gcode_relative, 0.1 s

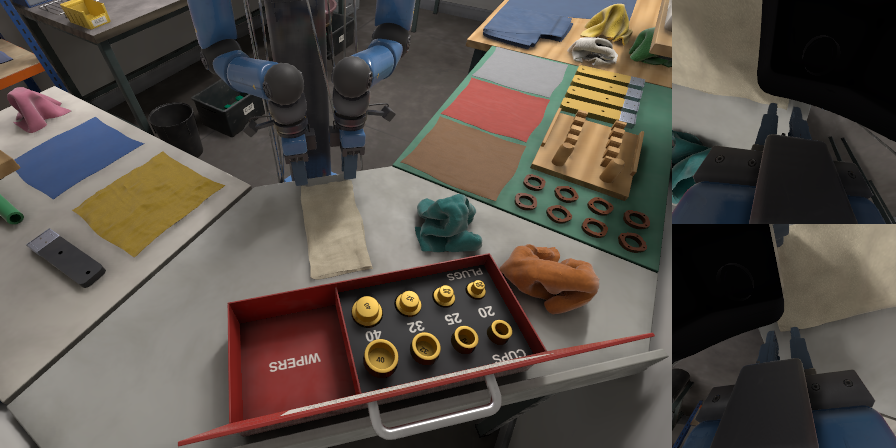R 348 -131 48, 8 3 -100, 98 -19 7, 20. L 366 -17 48, 7 -4 -100, -98 18 -7, 20. Base. Camera 969 -246 625, -61 19 -77, 33 95 -2

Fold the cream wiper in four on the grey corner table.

T1 G91 G1 X0.2 Y0.6 Z-0.2
T2 G91 G1 X0.6 Y0.0 Z-0.5 A0.2 B-0.4 C-0.3 S20.2
